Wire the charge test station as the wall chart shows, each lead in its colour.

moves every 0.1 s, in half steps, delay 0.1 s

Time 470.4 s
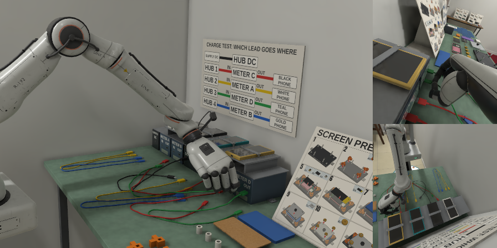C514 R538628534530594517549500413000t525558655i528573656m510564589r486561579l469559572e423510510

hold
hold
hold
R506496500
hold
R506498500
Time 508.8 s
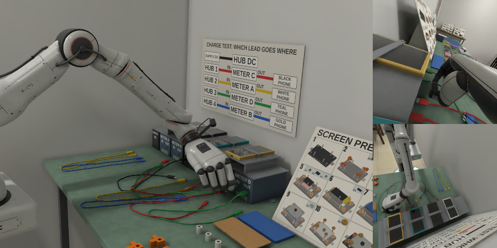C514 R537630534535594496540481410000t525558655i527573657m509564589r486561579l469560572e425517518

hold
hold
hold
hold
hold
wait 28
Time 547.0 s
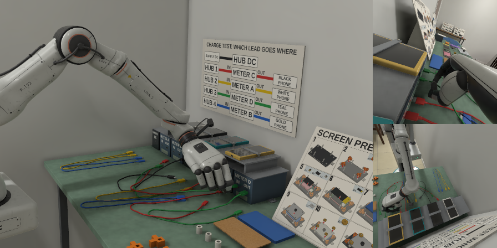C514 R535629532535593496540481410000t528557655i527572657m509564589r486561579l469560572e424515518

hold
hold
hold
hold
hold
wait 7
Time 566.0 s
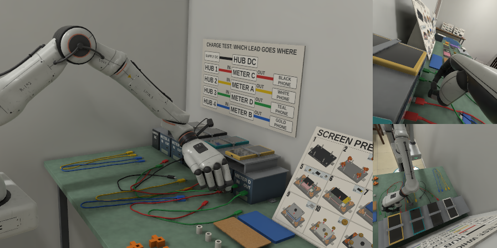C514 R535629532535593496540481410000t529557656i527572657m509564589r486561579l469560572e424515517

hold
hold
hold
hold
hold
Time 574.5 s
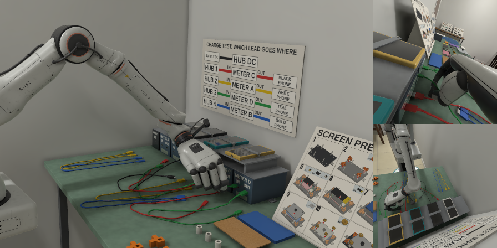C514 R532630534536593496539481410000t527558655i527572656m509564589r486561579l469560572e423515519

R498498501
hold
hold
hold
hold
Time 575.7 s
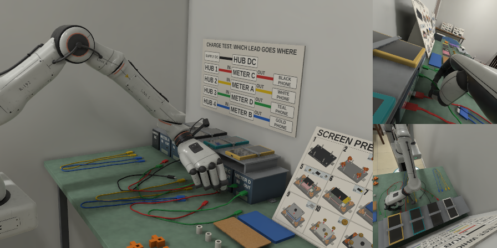C514 R531630535536593496539481410000t527558655i527572656m509564589r486561579l469560572e423515519

hold
hold
hold
hold
hold
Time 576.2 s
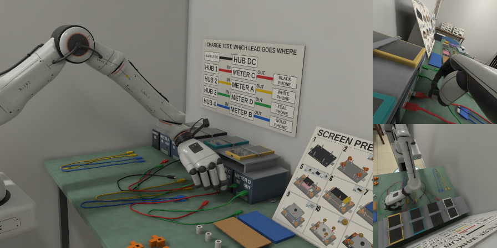C514 R531630535536593496539481410000t527558655i527572656m509564589r486561579l469560572e423515519

hold
hold
hold
hold
hold
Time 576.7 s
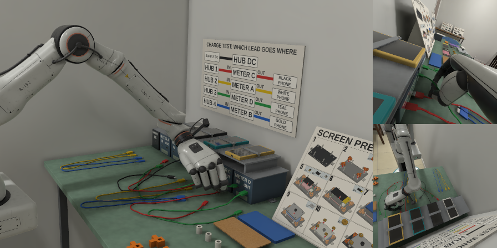C514 R531630535536593496539481410000t527558655i527572656m509564589r486561579l469560572e423515519

hold
hold
hold
hold
hold
hold
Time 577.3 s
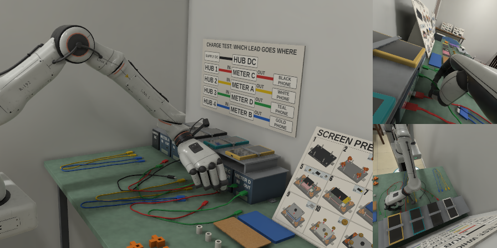C514 R531630535536593496539481410000t527558655i527572656m509564589r486561579l469560572e423515519

hold
hold
hold
hold
hold
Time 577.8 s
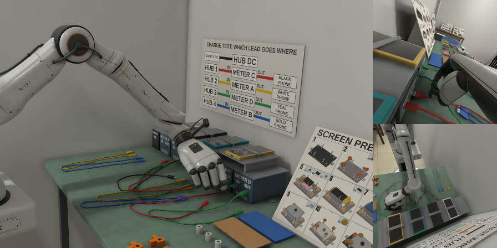C514 R531630535536593496539481410000t527558655i527572656m509564589r486561579l469560572e423515519

hold
hold
hold
hold
hold
hold
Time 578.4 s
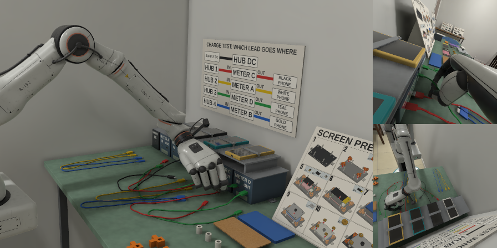C514 R531630535536593496539481410000t527558655i527572656m509564589r486561579l469560572e423515519

hold
hold
R505498495
R511498489
R515498487
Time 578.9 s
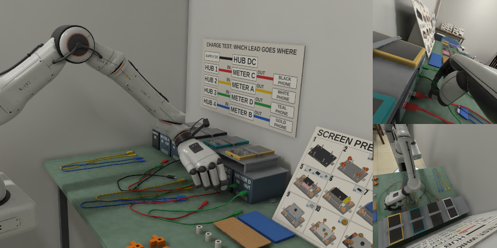C514 R532630534536593496539481410000t527558655i527572656m509564589r486561579l469560572e423515518

R518498489
R515498496
R509496502
R503496503
hold
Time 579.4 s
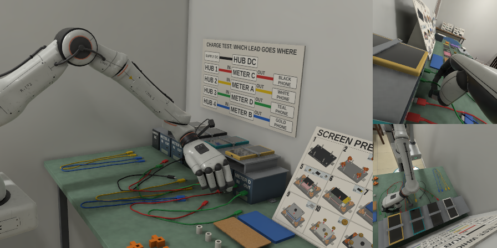C514 R536630533535593496539481410000t527558655i527572656m509564589r486561579l469560572e425517518

hold
hold
hold
hold
hold
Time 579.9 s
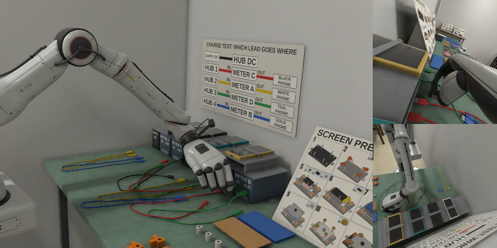C514 R536630533536593496539481410000t527558655i527572656m509564589r486561579l469560572e425517518

hold
hold
hold
hold
hold
hold
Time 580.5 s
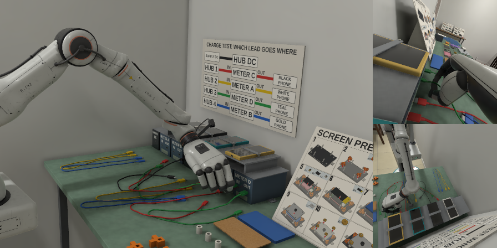C514 R536630533536593496539481410000t527558655i527572656m509564589r486561579l469560572e425517518

hold
hold
hold
hold
hold
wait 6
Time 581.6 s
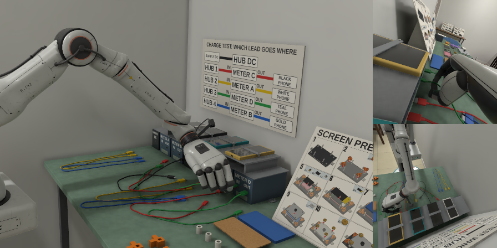C514 R536630533536593496539481410000t527558655i527572656m509564589r486561579l469560572e425517518

hold
hold
hold
hold
hold
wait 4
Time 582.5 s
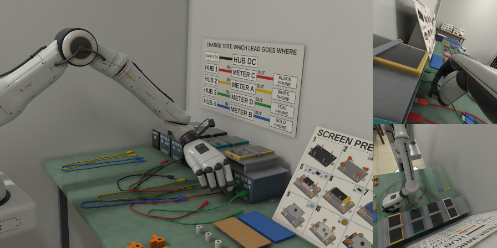C514 R536630533536593496539481410000t527558655i527572656m509564589r486561579l469560572e425517518

hold
hold
hold
hold
hold
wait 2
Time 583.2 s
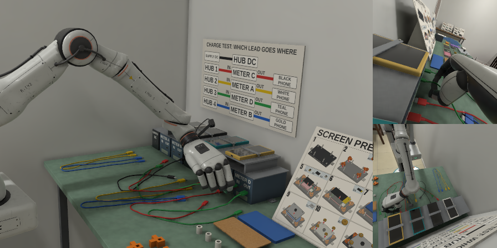C514 R536630533536593496539481410000t527558655i527572656m509564589r486561579l469560572e425517518

hold
hold
hold
hold
hold
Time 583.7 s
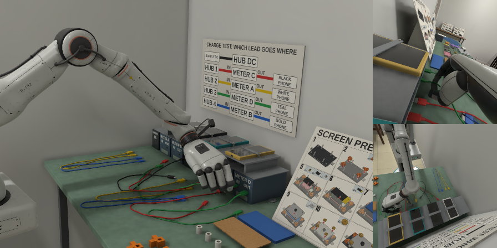C514 R536630533536593496539481410000t527558655i527572656m509564589r486561579l469560572e425517518

hold
hold
hold
hold
hold
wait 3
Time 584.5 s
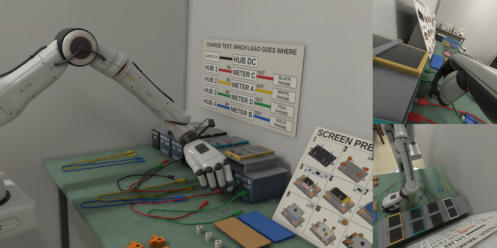C514 R536630533536593496539481410000t527558655i527572656m509564589r486561579l469560572e425517518

hold
hold
hold
hold
hold
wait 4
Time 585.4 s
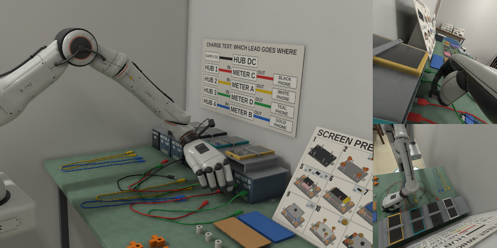C514 R536630533536593496539481410000t527558655i527572656m509564589r486561579l469560572e425517518

hold
hold
hold
hold
hold
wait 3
